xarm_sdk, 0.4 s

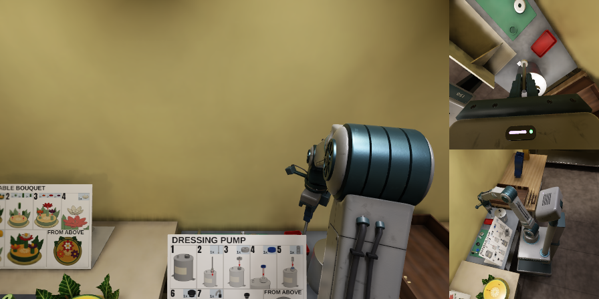R 507 -190 272, 0 0 -100, 71 -70 0, 9. Base. Camera 14 140 813, 87 -9 -48, -11 -99 0
arm.set_servo_cartesian([507.0, -189.8, 271.8, -179.9, 0.2, 45.5])
arm.set_gripper_position(70)
base.move(0.0, 0.0, 0.0)

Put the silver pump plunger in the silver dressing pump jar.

arm.set_servo_cartesian([471.6, -266.8, 307.7, -179.5, 0.5, 40.5])
arm.set_gripper_position(0)
base.move(-0.1, 0.0, 0.0)
